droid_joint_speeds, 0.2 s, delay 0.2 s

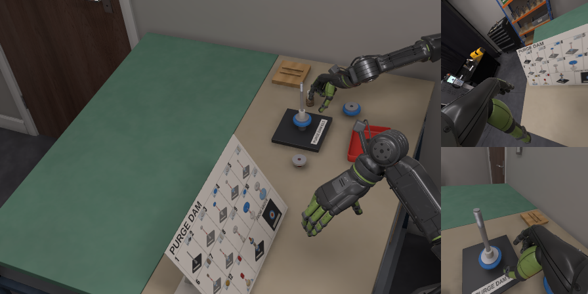R joints 91 116 -94 123 47 -63 108, 339 -583 96, 49 9 -87, 18 -98 0, 33, tips 15 14 125, 15 80 126, 7 43 72, -10 40 62, -22 39 56. L joints 114 21 -70 81 -105 103 -125, 524 76 365, 0 0 -100, -100 0 0, 96, tips 15 12 123, 21 -106 124, 4 -106 125, -13 -107 122, -28 -104 102. Torso joints 396. Base. Camera 838 887 1459, -8 -71 -70, -97 21 -10

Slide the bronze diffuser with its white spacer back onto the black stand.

[0.03, -0.07, -0.04, -0.69, 0.31, 0.37, -0.60, 0.66, 0.000, 0.000, 0.000, 0.000, 0.000, 0.000, 0.000, 0.000, 0.000, 0.000, 0.000, 0.005, -0.001, 0.003, 0.006, -0.01, 0.02, 0.00, 0.04, 0.00, 0.00, 0.02, 0.00, 0.000, 0.000, 0.000, 0.000, 0.000, 0.000, 0.000, 0.000, 0.000, 0.000, 0.000, 0.000, 0.000, 0.000, 0.000, 0.007, 0.000, 0.000, 0.00]
